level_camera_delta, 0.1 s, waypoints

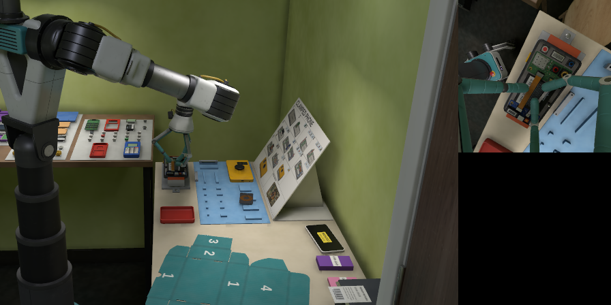R -158 844 1809, -16 99 -4, 98 16 8, 24, tips 0 -18 168, 17 11 169, -15 9 168. Base. Camera 1677, 2 39 92, 100 -4 0

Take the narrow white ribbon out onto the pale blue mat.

R500500500500500499499t500501500i499499499m500500500 B500500500
